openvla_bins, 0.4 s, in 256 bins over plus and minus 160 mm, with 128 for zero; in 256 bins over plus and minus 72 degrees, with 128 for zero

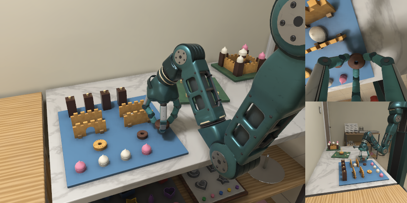R 29 66 792, 0 86 52, 88 25 -41, 40, tips 0 -27 152, 25 14 152, -25 14 152. Base. Camera 514, 0 -85 -52

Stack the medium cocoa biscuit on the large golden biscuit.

133 71 134 128 135 132 43 128 128 128 128 128 128 128 128 128 128 128 128
